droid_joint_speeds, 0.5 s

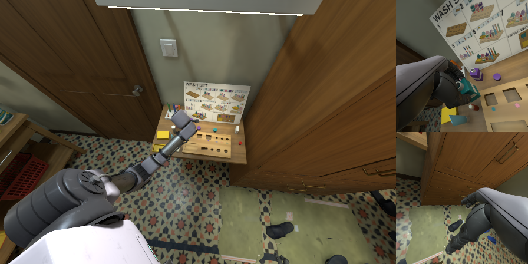R joints -41 21 129 5 -50 17, 270 -330 84, 0 0 -100, 100 0 0, 96, tips 15 -12 123, 26 105 124, 5 106 125, -16 106 122, -40 102 103. L joints 6 16 102 -14 -86 52, 477 436 159, 0 0 -100, -60 -80 0, 31, tips 15 -23 124, 23 -70 125, 5 -69 125, -12 -42 56, -28 -39 51. Torso joints 539. Base. Head 45 60. Camera 207 47 856, 35 36 -87, 71 -70 0

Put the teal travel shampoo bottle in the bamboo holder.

[0.00, 0.00, 0.00, 0.00, 0.00, 0.00, 0.00, 0.000, 0.000, 0.000, 0.000, 0.000, 0.000, 0.000, 0.000, 0.000, 0.000, 0.000, 0.000, 0.000, 0.000, 0.000, -0.08, -0.09, -0.20, 0.08, 0.46, -0.34, 0.83, 0.000, 0.000, 0.000, 0.000, 0.000, 0.000, 0.000, 0.000, 0.000, 0.000, 0.000, 0.000, 0.000, 0.000, 0.000, 0.000, 0.000, 0.000, 0.000, 0.00, 0.00]
